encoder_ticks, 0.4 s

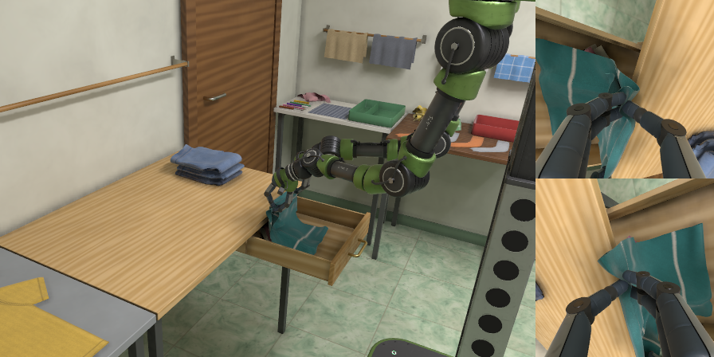R joints -14 8 76 -34 -33 -135, 627 -130 852, 29 0 -96, -94 17 -29, 0, tips 0 -4 143, 12 6 147, -12 6 147. L joints -24 11 72 -44 -39 -121, 621 48 856, 29 0 -96, 94 17 29, 0, tips 0 6 142, 12 -6 145, -12 -7 145. Torso joints 746. Base. Camera -7 1398 1631, 40 -82 -41, -89 -46 5
1888,2138,2908,1658,1670,515,0,0,-4,143,12,6,147,-12,6,147,1771,2177,2865,1546,1601,673,0,0,6,142,12,-6,145,-12,-7,145,746,0,0,2048

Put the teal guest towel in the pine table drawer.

1880,2116,2890,1611,1699,573,0,0,4,139,12,-3,142,-12,-4,143,1756,2148,2854,1494,1620,740,0,0,-14,130,12,10,136,-12,9,136,746,0,0,2048
